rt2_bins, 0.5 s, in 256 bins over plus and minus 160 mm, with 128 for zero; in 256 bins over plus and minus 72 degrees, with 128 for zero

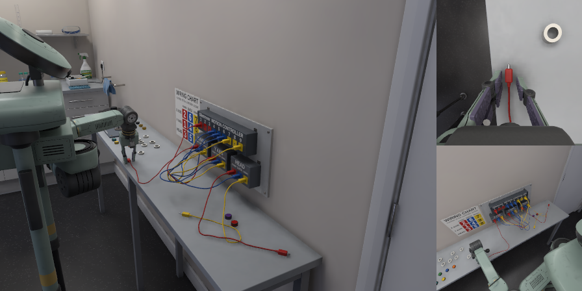R 476 533 23, -1 26 -97, 100 2 0, 28. Base. Camera 212 -1123 678, 39 86 -34, 91 -41 1

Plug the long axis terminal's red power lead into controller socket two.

0 128 128 128 128 128 128 255 128 128 128
